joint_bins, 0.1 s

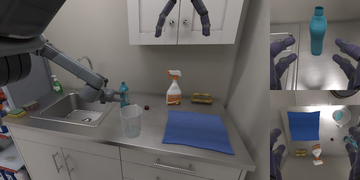R joints -1 129 -4 76 -51 95 77, 523 -564 523, 0 0 -100, 0 100 0, 151, tips 22 -87 176, 22 87 176, -22 87 176, -22 -87 176. L joints 98 -8 -125 83 -148 65 26, 695 -186 140, 88 -11 -45, -12 -99 -1, 91, tips 22 55 176, 22 -55 176, -22 -55 176, -22 55 176. Torso joints 811. Camera -102 -555 548, 88 26 -40, 27 -96 -4

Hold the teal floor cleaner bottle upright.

128 128 128 128 128 128 128 255 128 128 128 128 128 128 128 128 128 128 128 128 123 125 125 122 122 128 131 153 128 128 128 128 128 128 128 128 128 128 128 128 128
